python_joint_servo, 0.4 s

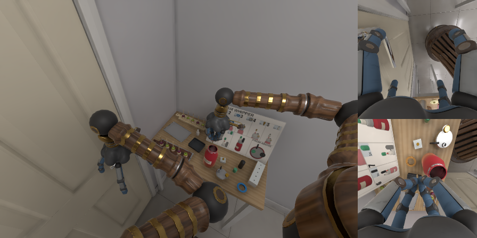R joints 64 90 -99 119 85 -82 -39, 583 -316 184, 0 0 -100, -9 100 0, 0, tips 0 -8 179, 9 0 179, 0 10 180, -9 0 179. L joints 106 -63 -99 137 -76 -115 33, 471 160 220, 0 0 -100, 0 -100 0, 195, tips 0 110 179, 110 0 179, 0 -110 179, -110 0 179. Torso joints 409. Base. Camera 118 -20 809, 72 -13 -68, -19 -98 0
right.servo_j([1.115, 1.569, -1.729, 2.076, 1.489, -1.439, -0.689])
right.gripper.move(0.000)
right.move_thumb(0.000, -0.008, 0.179)
right.move_index(0.009, 0.000, 0.179)
right.move_middle(0.000, 0.010, 0.180)
right.move_ring(-0.009, 0.000, 0.179)
left.servo_j([1.845, -1.099, -1.720, 2.386, -1.329, -2.005, 0.571])
left.gripper.move(0.195)
left.move_thumb(0.000, 0.110, 0.179)
left.move_index(0.110, 0.000, 0.179)
left.move_middle(0.000, -0.110, 0.179)
left.move_ring(-0.110, 0.000, 0.179)
torso.move(0.409)
base.move(0.000, 0.000, 0.000)

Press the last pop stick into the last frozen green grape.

right.servo_j([0.916, 1.526, -1.747, 2.043, 1.446, -1.436, -0.519])
right.move_thumb(-0.001, 0.011, 0.167)
right.move_index(-0.013, 0.000, 0.165)
right.move_middle(-0.002, -0.019, 0.160)
right.move_ring(0.017, 0.000, 0.161)
left.servo_j([1.844, -1.099, -1.720, 2.387, -1.330, -2.005, 0.572])
